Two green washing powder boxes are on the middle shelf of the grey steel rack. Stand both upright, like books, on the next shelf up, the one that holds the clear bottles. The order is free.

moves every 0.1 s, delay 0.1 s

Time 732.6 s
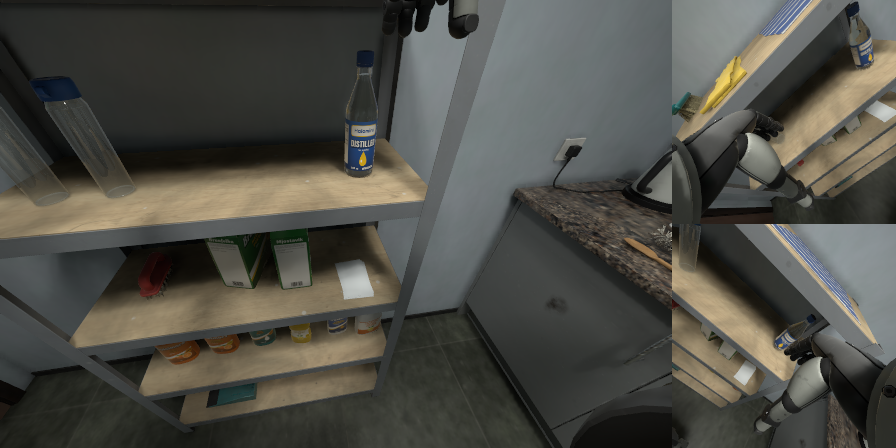C539 R511499301500600500485500599080t513490603i518589604m503590605r489590602l476588586e591479277 L431495294500600500515500401081t513510603i518411604m503411605r489410602l476412586e388477213

hold
Lt506497501i500497499m500499500
Lt531478501i501492497m500492499r500497499
Lt549452489i503479488m500481496r499490496l498496498
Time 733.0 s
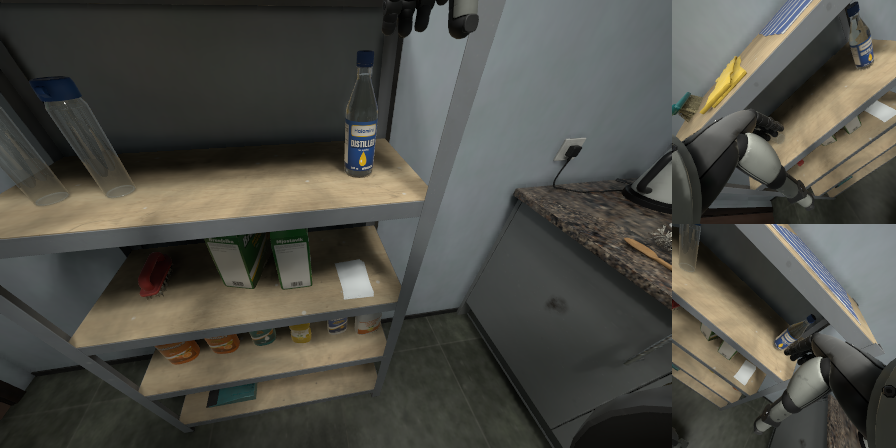C539 R511499301500600500485500599080t513490603i518589604m503590605r489590602l476588586e591479277 L431495294500600500515500401081t514510604i518411604m503410605r489410602l476412586e388477213

Lt543430472i504473481m500470487r497477487l495492494
Lt511424460i504477481m500471483r496474483l492487488
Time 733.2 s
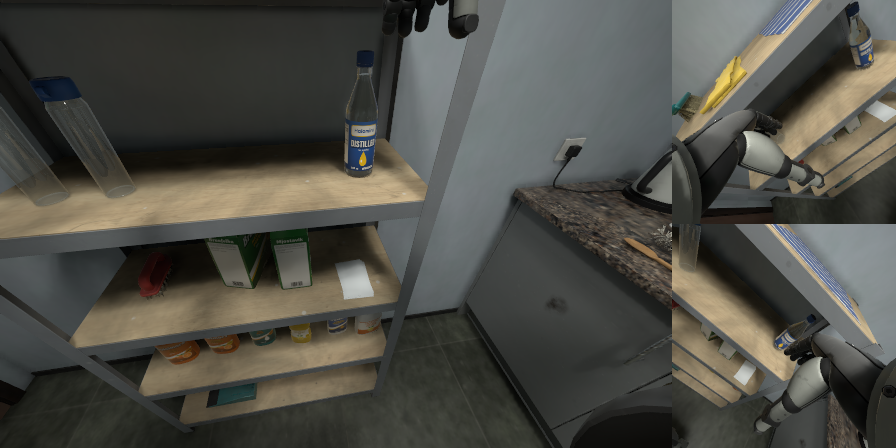C539 R511499301500600500485500599080t513490603i518589604m503590605r489590602l476588586e591479277 L431495294500600500515500401077t541492604i519403601m503402604r489407601l476412585e388477213

Lt490445468i502486486m500484489r497483488l492488488
Lt483470482i501495494m500492493r498492493
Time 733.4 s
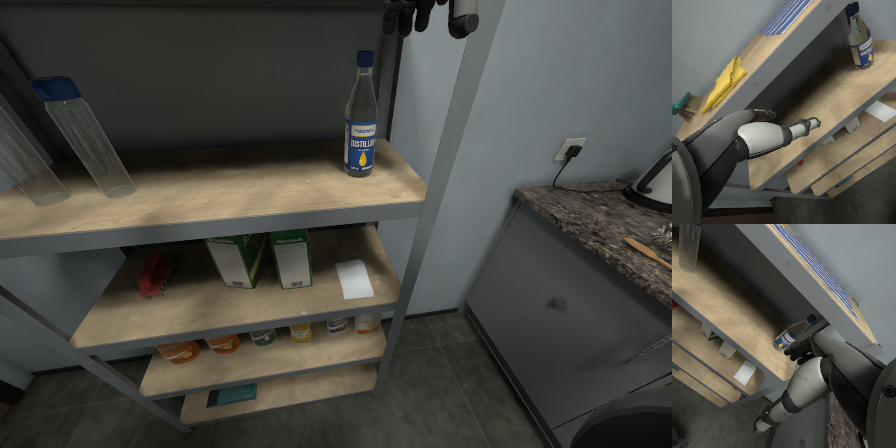C539 R511499301500600500485500599080t513490603i518589604m503590605r489590602l476588586e591479277 L431495294500600500515500401048t567444581i521385588m503381595r487389591l473406582e388477213

Lt488489494m500495495r499495495
Lt492495498l498497496
